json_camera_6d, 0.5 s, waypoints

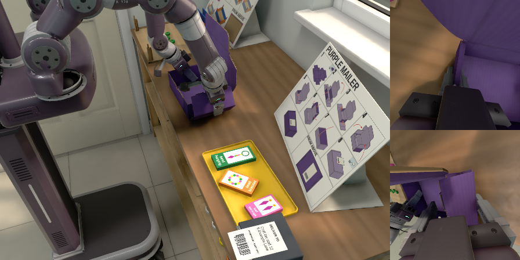R 60 -105 1221, 4 31 95, 34 89 -30, 93. L -10 -213 1435, 55 49 67, 34 60 -72, 13. Base. Camera 793, -7 -76 -65
{"right": {"position": [0.060, -0.105, 1.221], "rotation": [0.941, -0.331, 0.067, 0.336, 0.892, -0.303], "gripper": 0.093}, "left": {"position": [-0.010, -0.213, 1.435], "rotation": [0.758, -0.632, -0.160, 0.344, 0.597, -0.724], "gripper": 0.013}, "base": [0.000, 0.000, 0.000]}

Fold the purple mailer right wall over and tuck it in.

{"right": {"position": [0.060, -0.142, 1.226], "rotation": [0.954, -0.297, -0.024, 0.296, 0.954, -0.032], "gripper": 0.086}, "left": {"position": [-0.009, -0.212, 1.436], "rotation": [0.751, -0.638, -0.171, 0.346, 0.600, -0.722], "gripper": 0.009}, "base": [0.000, 0.000, -0.001]}
